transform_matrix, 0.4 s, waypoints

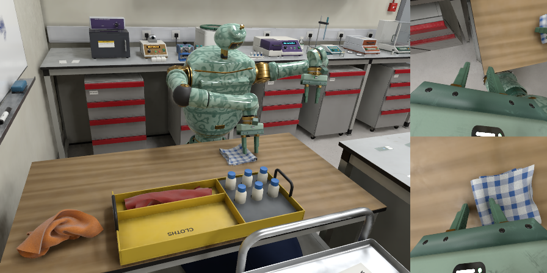R 576 -27 822, 37 -5 -93, -1 -100 5, 46. L 490 319 1000, 31 -15 -94, -41 -91 1, 39. Base. Camera 1600 -640 1462, -84 32 -44, 34 94 5
right matrix: 0.929 -0.008 0.371 0.576 0.010 -0.999 -0.047 -0.027 0.371 0.047 -0.927 0.822; gripper: 0.046
left matrix: 0.857 -0.415 0.305 0.490 -0.387 -0.910 -0.150 0.319 0.340 0.010 -0.940 1.000; gripper: 0.039
base: 0.000 0.000 0.000

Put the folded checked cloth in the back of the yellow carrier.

right matrix: 0.929 -0.009 0.371 0.579 0.010 -0.999 -0.047 -0.028 0.371 0.047 -0.927 0.815
left matrix: 0.855 -0.422 0.302 0.491 -0.395 -0.907 -0.149 0.319 0.337 0.008 -0.941 1.000
